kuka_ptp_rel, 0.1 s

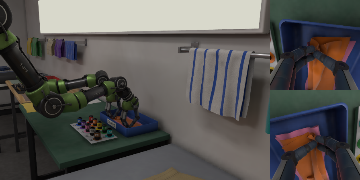R joints -7 22 81 -10 -64 -165, 668 -163 33, 0 0 -100, -99 12 0, 0, tips 0 -4 142, 12 9 145, -12 12 145. L joints -21 28 72 -15 -63 -156, 669 21 34, -1 -1 -100, 100 1 -1, 0, tips 0 5 143, 12 -8 145, -12 -7 145. Torso joints 647. Base. Camera 27 -1212 487, 53 82 -21, 84 -54 0

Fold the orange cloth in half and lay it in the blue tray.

R: PTP_REL {A1 0.24, A2 0.07, A3 0.00, A4 0.57, A5 -0.39, A6 -0.22}
L: PTP_REL {A1 -0.08, A2 -0.29, A3 0.55, A4 -0.02, A5 -0.28, A6 0.01}
